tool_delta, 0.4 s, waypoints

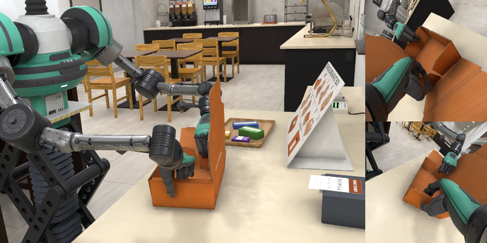R -47 444 903, 0 98 18, 22 -18 96, 16, tips 16 33 124, 24 63 125, 6 63 124, -10 43 55, -22 41 51. L 54 454 1120, 16 97 -16, 35 10 93, 0, tips 21 -37 106, 19 -51 107, 7 -45 62, -10 -43 56, -22 -42 50. Base. Camera 495, -2 28 96, 100 5 0

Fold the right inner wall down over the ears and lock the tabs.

R526508499500498512485t501509498i499498500m500497499r500500500l500500500 L501502505502502512500t502481488i504517488m500500500r500501500l500500500 B500500500
